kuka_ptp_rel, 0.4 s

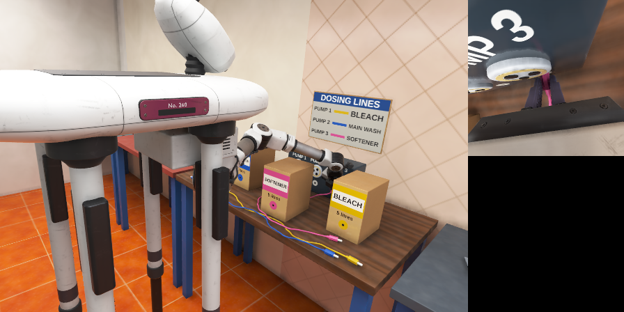R joints -27 101 114 73 108 59 -52, 976 -20 64, 54 22 -81, -1 -96 -26, 16. Torso joints 675. Base. Camera -277 -638 624, 65 70 -30, 74 -67 5

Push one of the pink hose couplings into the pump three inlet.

PTP_REL {A1 0.12, A2 -0.13, A3 -0.08, A4 -0.53, A5 -0.56, A6 0.23, A7 0.78}
GRIP(34.4)
SET_base({forward -0.4, left 0.0, turn_left -0.01})
